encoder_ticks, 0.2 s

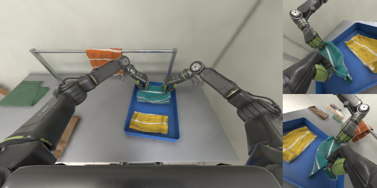R joints 59 44 -61 79 101 -69 -59, 519 -183 144, 0 6 -100, 13 99 5, 0, tips 17 44 122, 22 59 126, 5 58 126, -13 51 121, -27 53 110. L joints 70 15 -74 58 103 -68 -64, 543 -6 143, -1 -5 -100, 13 99 -5, 0, tips 16 -44 121, 19 -59 126, 4 -57 125, -13 -52 122, -28 -54 110. Torso joints 471. Base. Head 0 52. Camera 100 -1 652, 61 0 -79, 0 -100 0
2721,2544,1355,2947,3197,1260,1379,0,17,44,122,22,59,126,5,58,126,-13,51,121,-27,53,110,2846,2218,1210,2711,3220,1271,1323,0,16,-44,121,19,-59,126,4,-57,125,-13,-52,122,-28,-54,110,471,0,0,2048,2048,2640

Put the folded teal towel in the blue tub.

2700,2553,1346,2963,3195,1283,1376,0,18,64,112,20,41,119,5,48,122,-13,51,122,-27,53,110,2824,2231,1205,2738,3209,1289,1328,0,18,-63,112,20,-43,119,5,-51,122,-13,-53,122,-28,-55,110,471,0,0,2048,2048,2640
